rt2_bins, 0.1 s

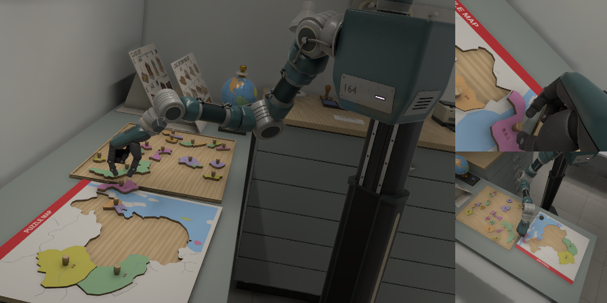R 409 -462 65, 0 0 -100, 82 -57 0, 11, tips 15 28 124, 15 65 125, 6 44 74, -10 40 66, -22 39 59. Base. Camera 959 545 564, -63 -70 -33, -76 63 14

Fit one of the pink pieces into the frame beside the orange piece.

0 127 128 123 128 128 128 233 128 131 128 128 126 128 128 128 128 128 128 128 128 128 128 128 128 128
